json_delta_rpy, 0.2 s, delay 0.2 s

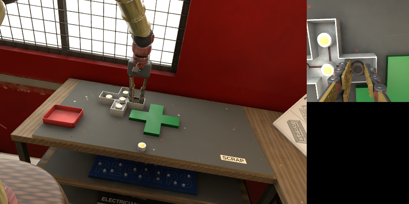R 689 -248 52, 0 0 -100, -11 -99 0, 26. Camera -134 -265 546, 85 -6 -52, 1 -99 13

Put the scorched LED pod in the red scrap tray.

{"arm": {"position": {"x": -0.1, "y": 0.3, "z": 14.3}, "rotation": {"roll": 0.1, "pitch": 0.1, "yaw": 0.0}, "grip": 0.00}}
